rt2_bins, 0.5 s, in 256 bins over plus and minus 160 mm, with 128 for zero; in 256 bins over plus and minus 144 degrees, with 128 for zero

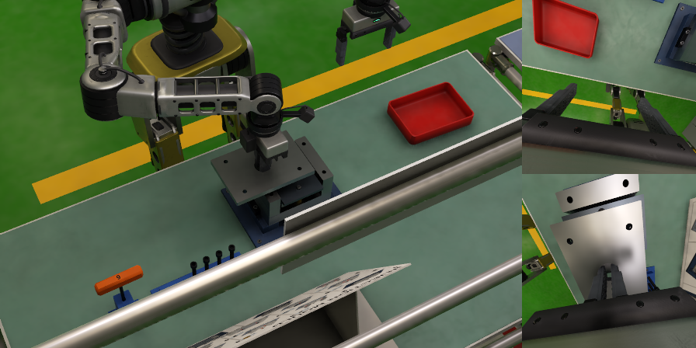R 476 -114 1078, 0 0 -100, 99 -11 0, 10. L 371 221 1133, 0 0 -100, -11 -99 0, 110. Base. Camera 1295 -699 2374, -49 35 -80, 56 83 2

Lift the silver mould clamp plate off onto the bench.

0 103 48 127 128 128 128 225 128 128 128 128 128 128 0 128 128 128
